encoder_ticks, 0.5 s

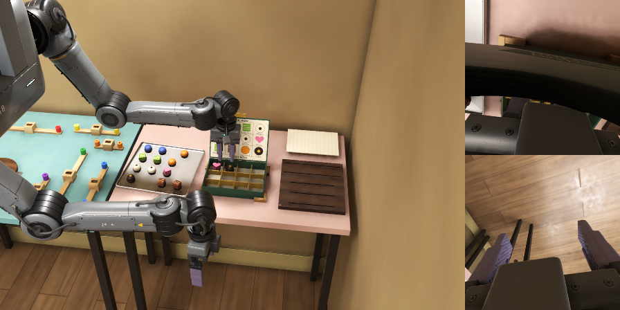R joints 29 -8 -12 66 -9 -96 23, 576 -96 82, 0 0 -100, 0 -100 0, 94. L joints 20 8 4 77 39 -99 50, 522 381 68, 0 0 -100, 100 9 0, 30. Torso joints 542. Base. Camera 844 -916 1131, -18 76 -62, 97 23 0
2374,1961,1916,2800,1941,958,2312,94,2274,2134,2097,2921,2494,921,2615,30,542,0,0,2048

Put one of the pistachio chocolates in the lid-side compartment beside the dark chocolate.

2374,1961,1915,2801,1941,958,2312,94,2062,2168,2081,3179,2544,851,2624,35,542,0,0,2048
